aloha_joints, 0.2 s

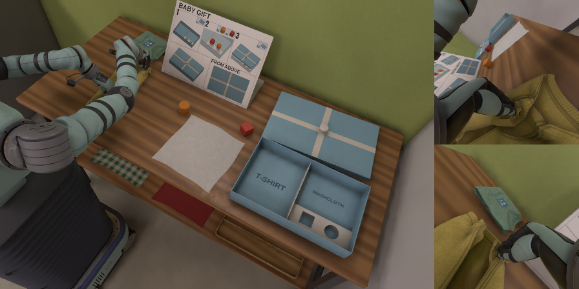R joints 73 11 -47 43 47 -70 67, 686 -30 24, 0 1 -100, 100 -1 0, 0, tips 12 34 105, 18 42 105, 4 41 105. L joints 52 25 -46 96 78 -79 14, 469 -24 29, 0 0 -100, -34 94 0, 0, tips 11 -33 106, 16 -44 106, 2 -41 106. Torso joints 229. Base. Camera -109 -740 994, 51 21 -83, 47 -88 7
[0.901, 0.443, -0.811, 1.684, 1.356, -1.385, 0.239, 0.00, 0.011, -0.033, 0.106, 0.016, -0.044, 0.106, 0.002, -0.041, 0.106, 1.275, 0.192, -0.828, 0.755, 0.814, -1.220, 1.161, 0.00, 0.012, 0.034, 0.105, 0.018, 0.042, 0.105, 0.004, 0.041, 0.105, 0.229, 0.000, 0.000, 0.000]

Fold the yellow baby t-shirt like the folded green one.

[0.900, 0.451, -0.808, 1.691, 1.364, -1.387, 0.238, 0.00, 0.013, -0.042, 0.101, 0.017, -0.041, 0.103, 0.003, -0.044, 0.104, 1.281, 0.193, -0.825, 0.761, 0.823, -1.241, 1.153, 0.00, 0.014, 0.041, 0.101, 0.017, 0.041, 0.103, 0.004, 0.044, 0.104, 0.229, 0.000, 0.000, 0.000]
